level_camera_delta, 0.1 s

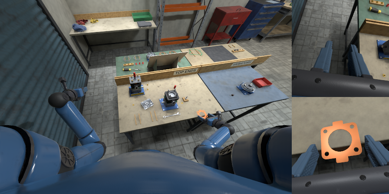R 535 837 353, -15 67 73, 98 0 20, 94. L -438 528 419, -12 62 78, 99 0 16, 34. Base. Head 0 56. Camera 852, 0 83 56, 100 0 0

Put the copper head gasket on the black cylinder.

R500500500500500500497 L500500500 B500500500 E500500
